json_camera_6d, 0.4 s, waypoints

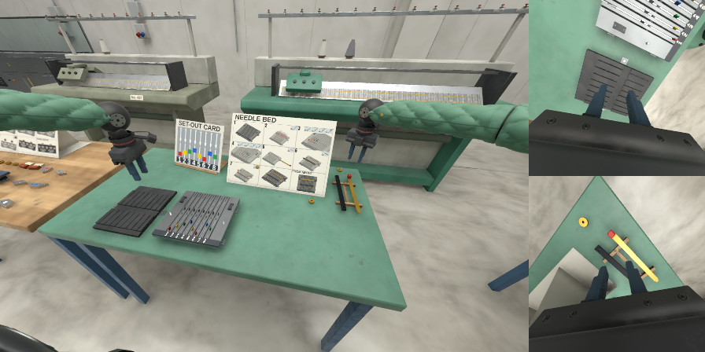R 407 -82 824, 0 80 60, 75 40 -53, 32. L -453 -9 671, 0 80 60, -2 60 -80, 36. Base. Head 12 37. Camera 590, 0 -80 -60
{"right": {"position": [0.407, -0.082, 0.824], "rotation": [0.664, -0.444, 0.601, 0.747, 0.398, -0.532], "gripper": 0.032}, "left": {"position": [-0.453, -0.009, 0.671], "rotation": [1.000, 0.017, -0.018, -0.025, 0.602, -0.798], "gripper": 0.036}, "base": [0.000, 0.000, 0.000], "head": [0.202, 0.639]}

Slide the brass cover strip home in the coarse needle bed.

{"right": {"position": [0.420, -0.065, 0.857], "rotation": [0.981, -0.117, 0.152, 0.192, 0.587, -0.786], "gripper": 0.032}, "left": {"position": [-0.453, -0.009, 0.671], "rotation": [1.000, 0.017, -0.018, -0.025, 0.602, -0.798], "gripper": 0.036}, "base": [0.000, 0.000, 0.000], "head": [0.202, 0.639]}
